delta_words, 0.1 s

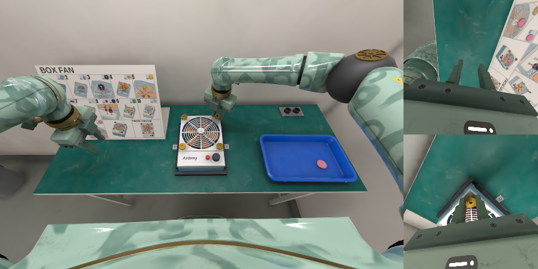R 67 473 389, 0 100 1, 83 0 -56, 22. L -348 423 229, 0 100 0, 4 0 100, 36. Base. Camera 564, 0 85 53, 100 0 0

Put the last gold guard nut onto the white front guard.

R right 1 down 2 near 1 cw 29 close 22 L right 0 tipaway 0 B500500500
